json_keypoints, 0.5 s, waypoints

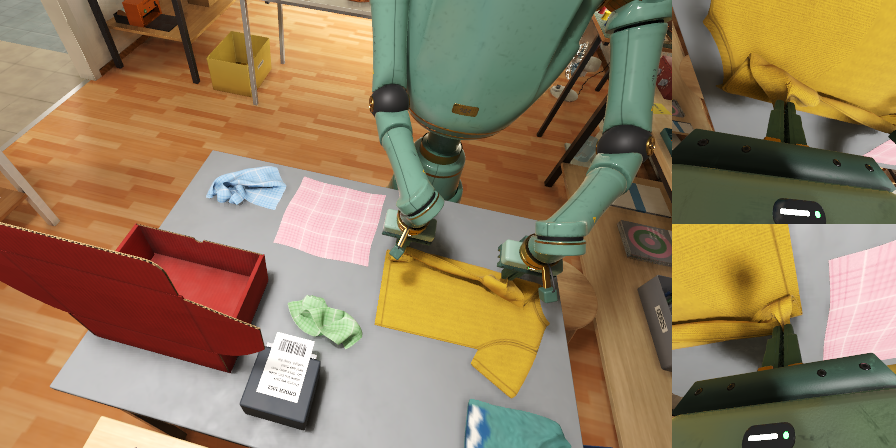R 399 -73 46, -22 0 -98, -1 -100 0, 3. L 440 172 78, -22 0 -98, -1 -100 0, 3. Base. Camera 959 -156 784, -61 -9 -79, -23 97 6
{"right": {"points": [425.0, -73.0, 162.8, 399.3, -61.7, 45.6, 399.1, -84.8, 45.7]}, "left": {"points": [466.3, 172.7, 194.9, 440.3, 160.7, 77.8, 440.4, 184.0, 77.7]}, "base": [0.0, 0.0, 0.000]}

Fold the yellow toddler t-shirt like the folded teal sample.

{"right": {"points": [430.9, -73.4, 148.1, 399.1, -63.4, 32.3, 399.0, -84.1, 32.4]}, "left": {"points": [481.3, 172.4, 167.8, 448.9, 162.0, 52.3, 449.0, 182.1, 52.2]}, "base": [0.0, -0.1, 0.000]}
